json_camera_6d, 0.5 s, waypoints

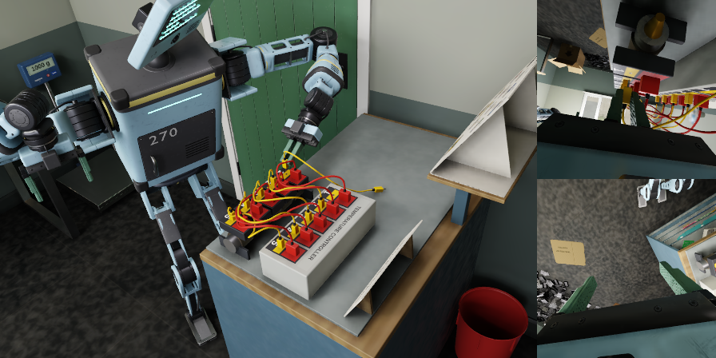R -495 16 1109, 11 79 60, 85 -39 36, 110. L 56 -56 1374, -47 87 -16, 77 31 -56, 14. Base. Camera 936, -11 -79 -60
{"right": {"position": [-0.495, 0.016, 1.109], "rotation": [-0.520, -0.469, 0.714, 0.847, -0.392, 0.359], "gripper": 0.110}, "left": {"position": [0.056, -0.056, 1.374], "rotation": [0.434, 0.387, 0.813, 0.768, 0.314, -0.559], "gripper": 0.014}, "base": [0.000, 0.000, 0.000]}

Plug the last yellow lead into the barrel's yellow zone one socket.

{"right": {"position": [-0.495, 0.017, 1.109], "rotation": [-0.521, -0.469, 0.713, 0.846, -0.393, 0.360], "gripper": 0.110}, "left": {"position": [0.057, -0.040, 1.386], "rotation": [0.435, 0.386, 0.813, 0.767, 0.314, -0.559], "gripper": 0.000}, "base": [0.001, 0.000, 0.000]}
